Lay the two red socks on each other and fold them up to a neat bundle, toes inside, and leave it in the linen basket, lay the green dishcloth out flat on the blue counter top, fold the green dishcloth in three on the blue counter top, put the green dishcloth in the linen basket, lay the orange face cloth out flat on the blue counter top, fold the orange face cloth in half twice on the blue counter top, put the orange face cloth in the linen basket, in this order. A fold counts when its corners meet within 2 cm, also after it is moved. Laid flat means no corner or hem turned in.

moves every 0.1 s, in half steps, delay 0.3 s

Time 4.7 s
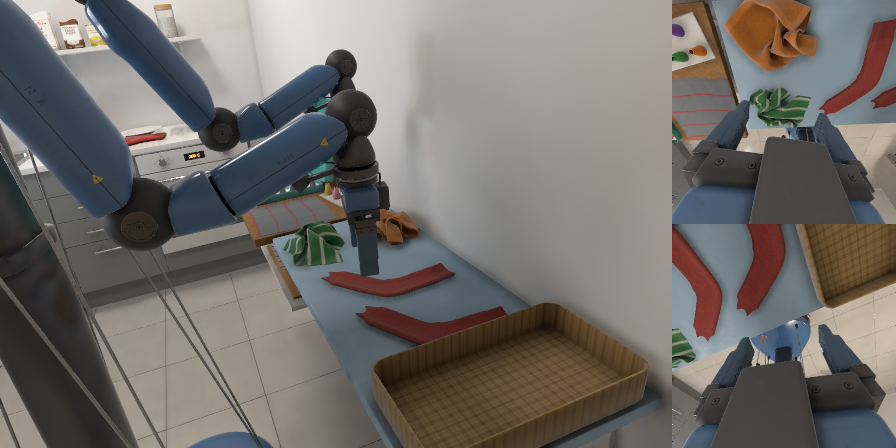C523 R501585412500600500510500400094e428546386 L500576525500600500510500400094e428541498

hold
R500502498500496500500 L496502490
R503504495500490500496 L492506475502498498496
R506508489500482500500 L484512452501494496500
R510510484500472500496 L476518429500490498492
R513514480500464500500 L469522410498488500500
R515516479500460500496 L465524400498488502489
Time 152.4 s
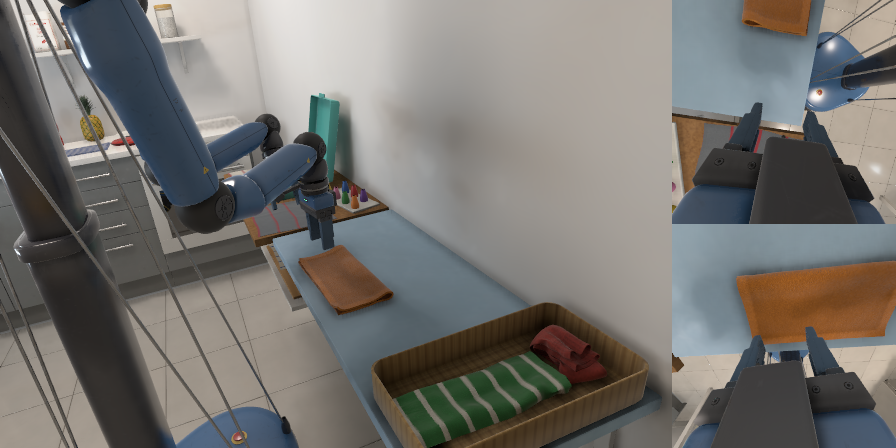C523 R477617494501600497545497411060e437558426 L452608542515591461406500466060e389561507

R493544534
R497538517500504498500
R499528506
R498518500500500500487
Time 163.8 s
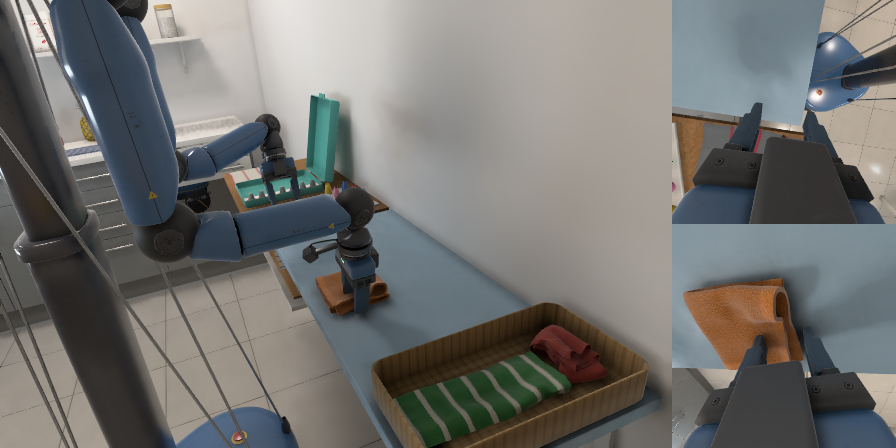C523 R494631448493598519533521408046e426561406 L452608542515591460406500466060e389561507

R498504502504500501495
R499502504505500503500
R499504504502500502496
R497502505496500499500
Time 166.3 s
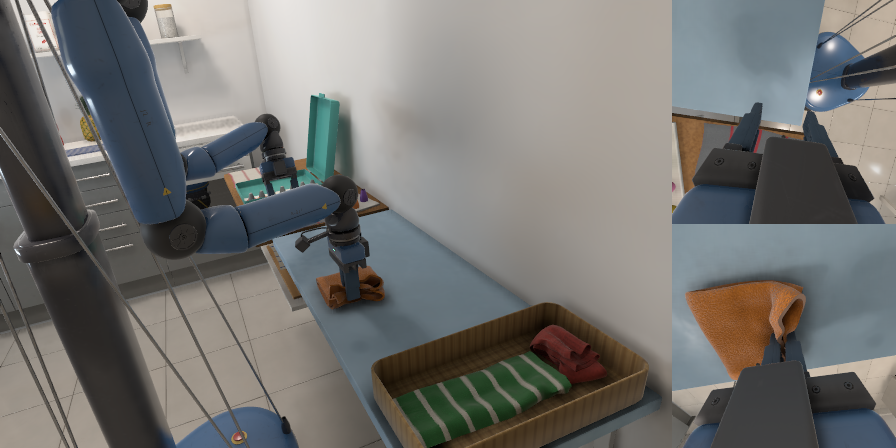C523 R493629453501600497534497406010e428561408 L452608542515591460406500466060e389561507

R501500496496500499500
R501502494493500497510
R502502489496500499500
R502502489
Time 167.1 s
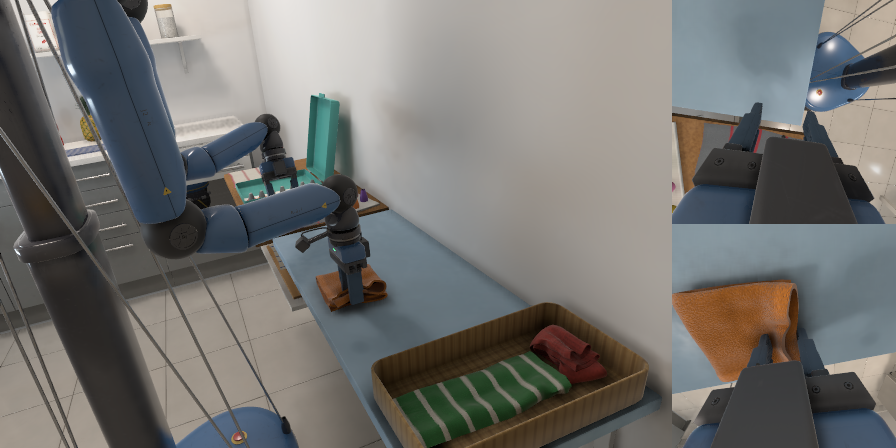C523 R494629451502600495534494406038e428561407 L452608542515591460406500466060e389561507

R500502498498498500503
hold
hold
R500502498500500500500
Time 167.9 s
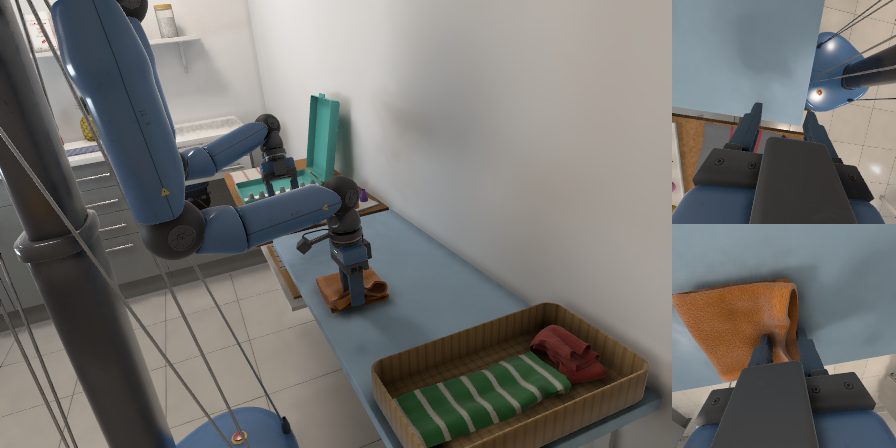C523 R494629450502600496534496406038e428561407 L452608542515591460406500466060e389561507

R500502500500500500492
hold
hold
hold
R500502498498498498490
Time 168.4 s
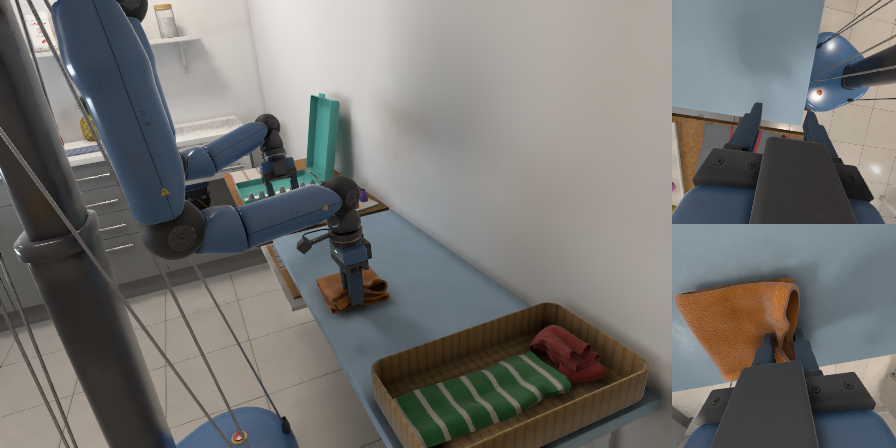C523 R494629450501600496534496406030e428561407 L452608542515591460406500466060e389561507

R498502500496498499500
R497502505493500497490
R495502509489500498500
R494502511489500498490
R495502509493500497490
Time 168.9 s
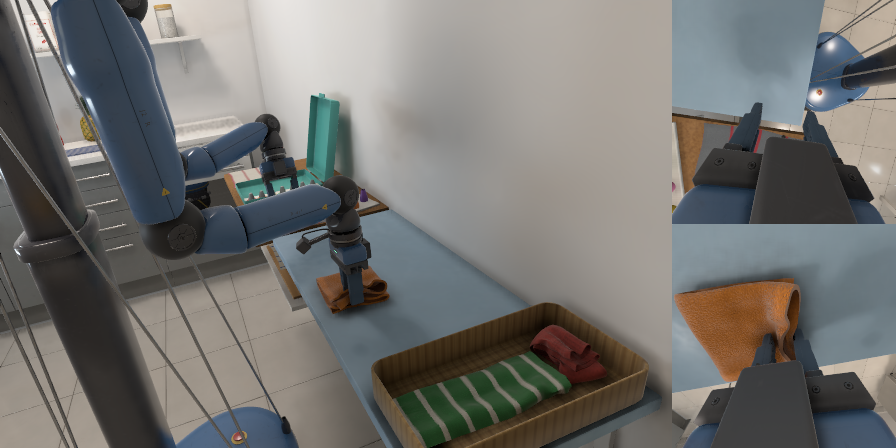C523 R494629450503600494534493406026e428561407 L452608542515591460406500466060e389561507

R495502509498500498490
R497504509502500502490
R497504507505498503500
R499502504
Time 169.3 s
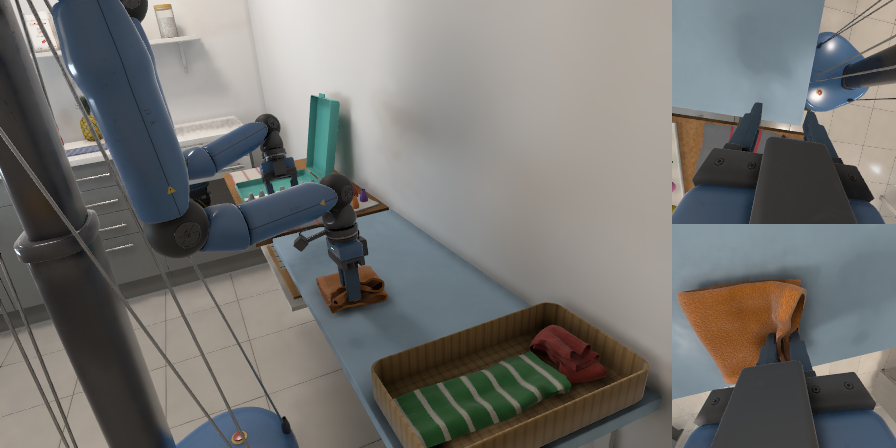C523 R493629452505599489533488407019e429561408 L452608542515591460406500466060e389561507

R500500500502500500495
hold
R498502500500500502500
hold
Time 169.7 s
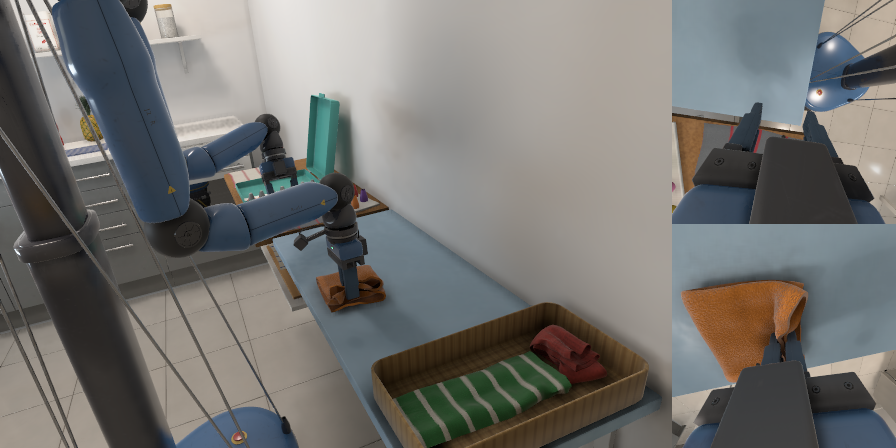C523 R493629453504600491534491406008e429561408 L452608542515591460406500466060e389561507

hold
R500500500
hold
hold
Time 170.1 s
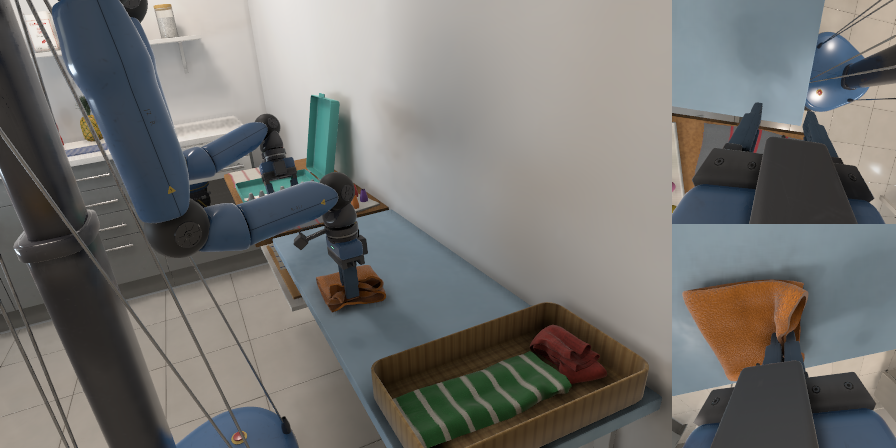C523 R493629453503600491534491406008e429561408 L452608542515591460406500466060e389561507

hold
R500502498496500499510
R499504496489500496518
R501502494481500493500
R501498492472500490522
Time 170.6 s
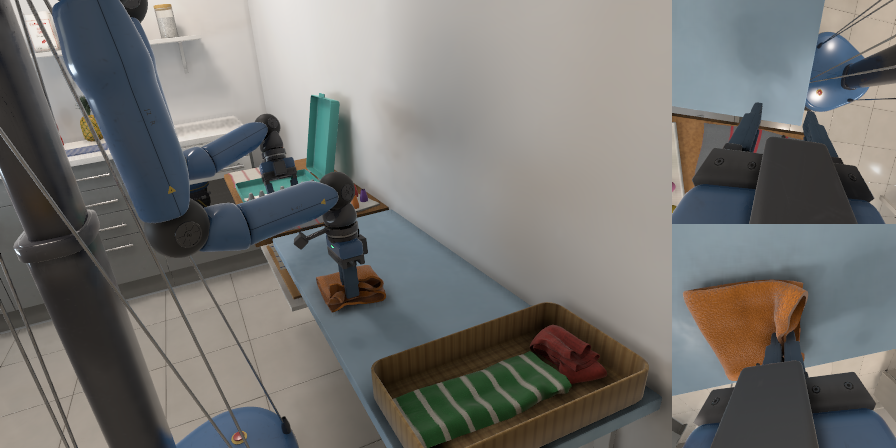C523 R493629453503599490534489407008e429561409 L452608542515591460406500466060e389561507

R501494492472500490500
R503494493474498490500
R501496494474500492500
R501496494477500494500
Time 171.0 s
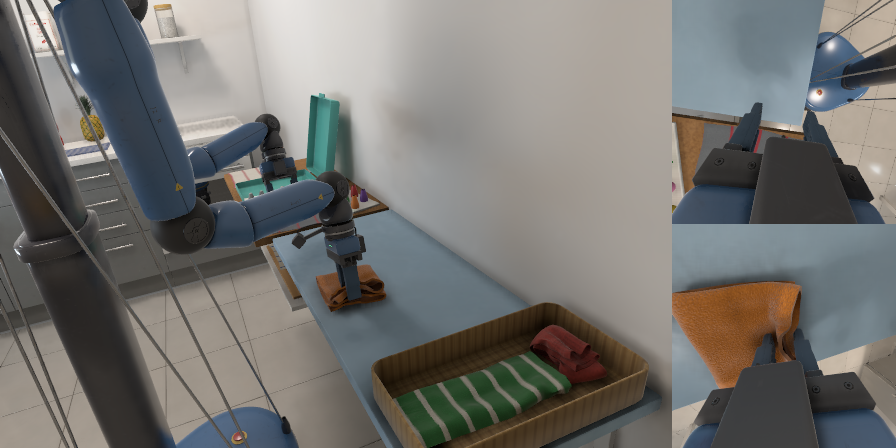C523 R493628452510596473532471410030e431561411 L452608542515591460406500466060e389561507

R501498496485500494500
R499500496491500497500
R500502498496500499500
R500502498
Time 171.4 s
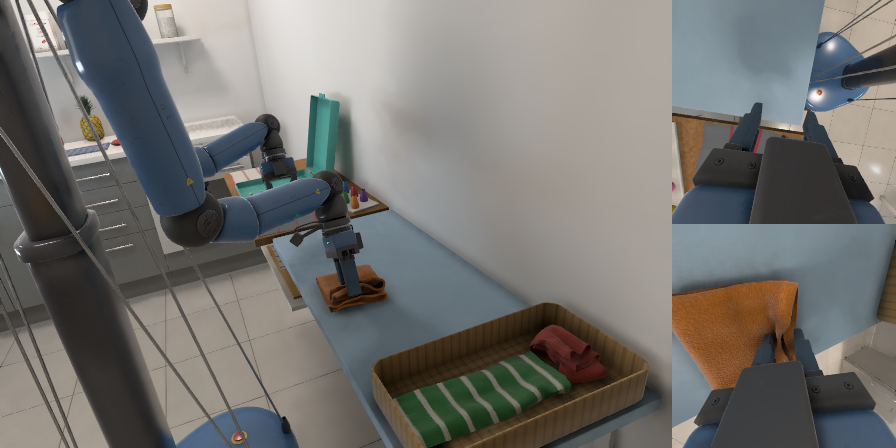C523 R493627451515590459531456415030e433560415 L452608542515591460406500466060e389561507

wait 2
R500502498498500500492
hold
R500502498500500500492
hold
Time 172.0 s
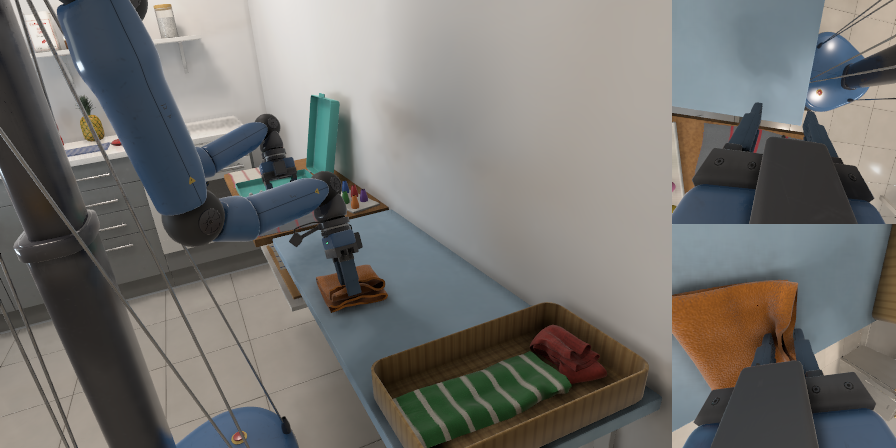C523 R493627451516589458530455416030e434560416 L452608542515591460406500466060e389561507

R500500498500500500490
R500502502
R499504504500498500494
R497504509
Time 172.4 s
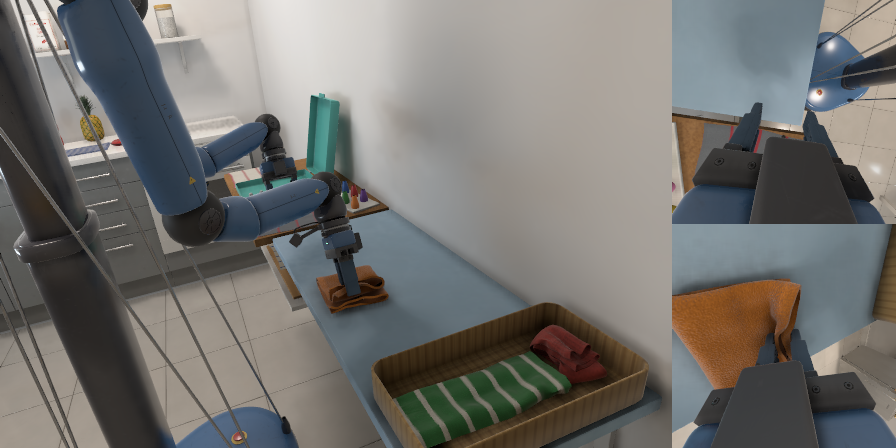C523 R493627451516589458530455416015e434560415 L452608542515591460406500466060e389561507

R497504509502500502500
R497504509507500503500
R497504505509500503497
R498502502
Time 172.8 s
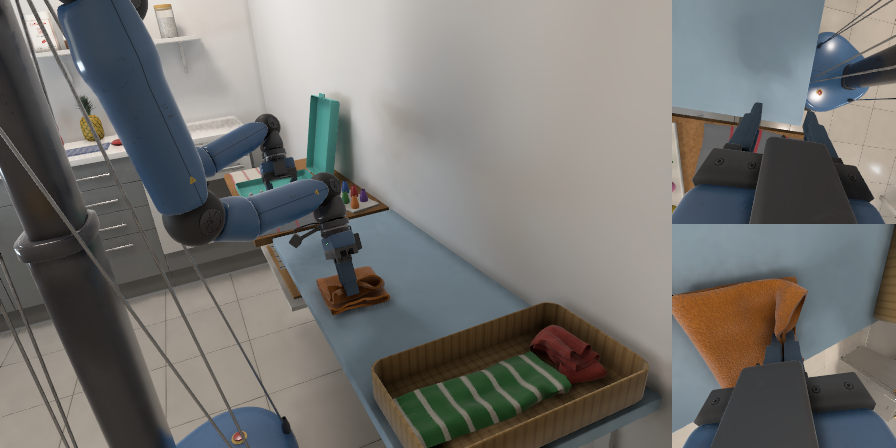C523 R493628452516589458531455416007e434560416 L452608542515591460406500466060e389561507

hold
hold
hold
hold
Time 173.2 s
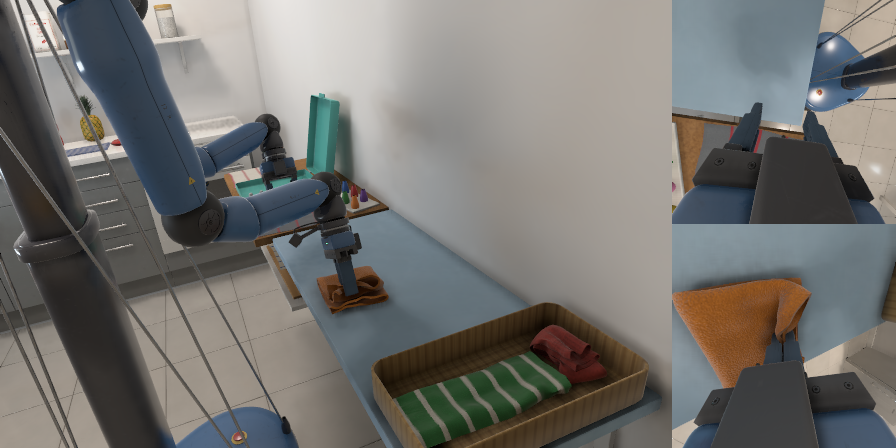C523 R493628453515591461531459414007e434560415 L452608542515591460406500466060e389561507

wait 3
R495480509505500503500
R493456521509502505500
R490436538515502504500
R483426556519502507500
R478430573519502507500
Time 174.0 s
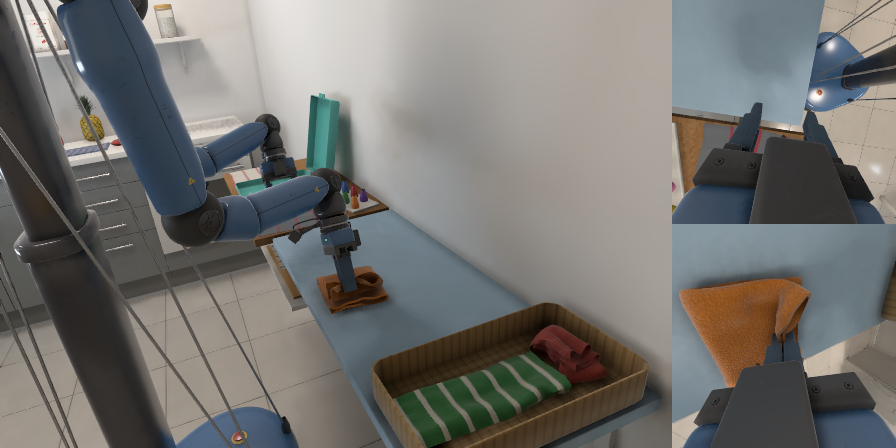C523 R492624455513593464531462413007e433560415 L452608542515591460406500466060e389561507

R474446585515504506500
R471470594
R471492596500504502500
R473516594492506499500
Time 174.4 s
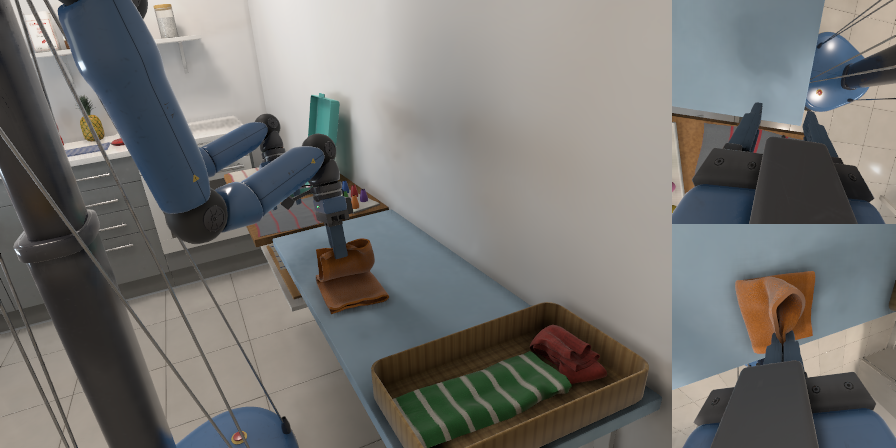C523 R487609471508597477531475408006e436560420 L452608542515591460406500466060e389561507

R474534587485504496500
R478546573485502494500
R483554556485502494500
R490556536487502496500
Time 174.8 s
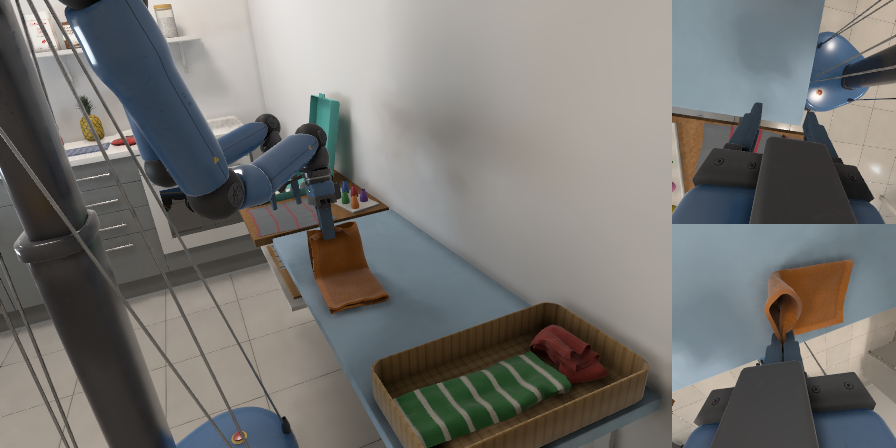C523 R481612491509595470528469409006e441554437 L452608542515591460406500466060e389561507

R494554523491502497517
R496544513496502499500
R497528507500500500532
R497516507511500502500
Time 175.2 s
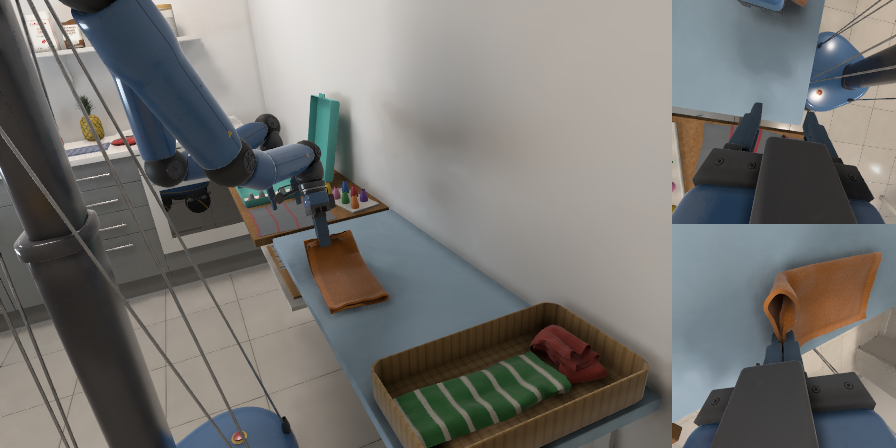C523 R478624500511591460525459412006e444545453 L452608542515591460406500466060e389561507

R495508509519500505500
R495504509528500508500
R496502513534500511500
R495504519536500510500
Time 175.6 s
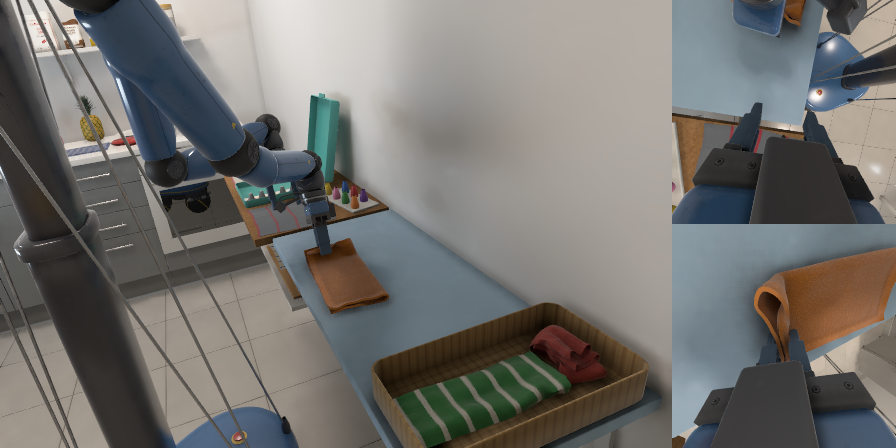C523 R477628503510594466526465410032e444546452 L452608542515591460406500466060e389561507

R492504526532500507500
R489504534523500506500
R488502540517500505500
R489496542511500502500
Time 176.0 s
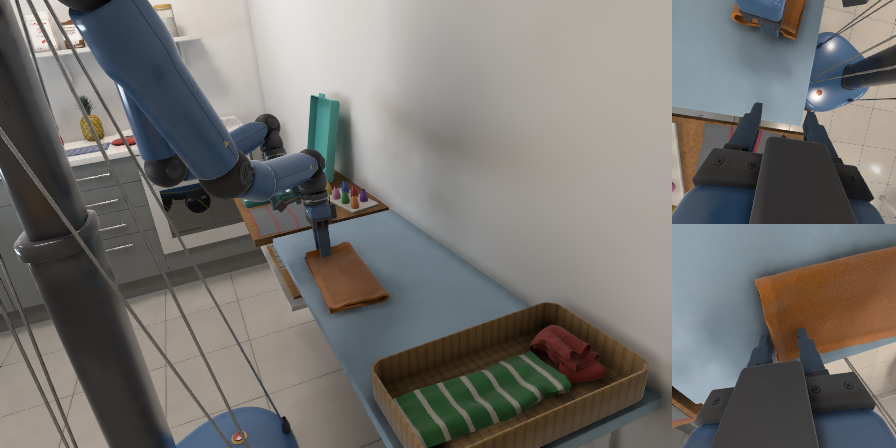C523 R476629507503600491527491404038e442552441 L452608542515591460406500466060e389561507

R488488540504500501500
R494468525
R500450498500500500506
R511452456
